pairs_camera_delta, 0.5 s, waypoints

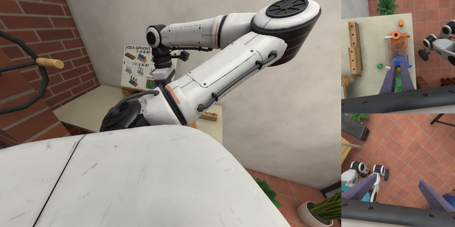R 257 429 -164, 0 78 62, 19 61 -77, 128. L 2 -42 520, 16 80 58, -26 60 -76, 14. Base. Head 79 38. Camera 532, 0 -78 -62

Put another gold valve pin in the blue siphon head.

R: position x=+0 y=+0 z=+0 | L: position x=-1 y=+2 z=+1 rotation rx=+0.0 ry=+0.0 rz=+0.1 grip=+14 | base forward=+0 left=+0 turn_left=+0.0
